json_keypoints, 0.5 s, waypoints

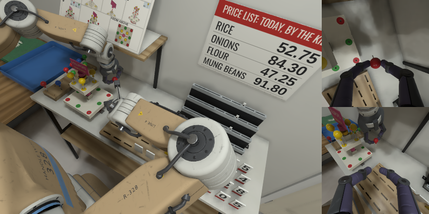R 412 2 1071, 45 62 -64, 81 -59 0, 17, tips 0 -17 146, 0 17 146. L 529 166 1002, 32 18 -93, 95 -12 30, 21, tips 0 19 146, 0 -18 146. Base. Camera 118 -365 1617, 55 32 -77, 62 -78 12
{"right": {"points": [357.6, -72.3, 1147.4, 396.9, 13.2, 1070.6, 426.8, -8.7, 1070.5], "thumb": [0.0, -17.0, 145.7], "index": [0.0, 16.6, 146.4]}, "left": {"points": [491.5, 144.8, 1114.2, 548.7, 163.6, 1008.4, 510.1, 168.7, 996.3], "thumb": [0.0, 19.5, 145.6], "index": [0.0, -17.9, 146.3]}, "base": [0.0, 0.0, 0.000]}

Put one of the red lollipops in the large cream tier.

{"right": {"points": [357.8, -72.3, 1147.6, 396.9, 13.2, 1070.8, 427.1, -8.9, 1070.7], "thumb": [0.0, -17.2, 145.3], "index": [0.0, 16.8, 146.5]}, "left": {"points": [472.0, 151.5, 1121.5, 499.0, 166.7, 1004.8, 473.1, 164.3, 1001.5], "thumb": [0.0, 11.6, 143.0], "index": [0.0, -6.1, 142.3]}}
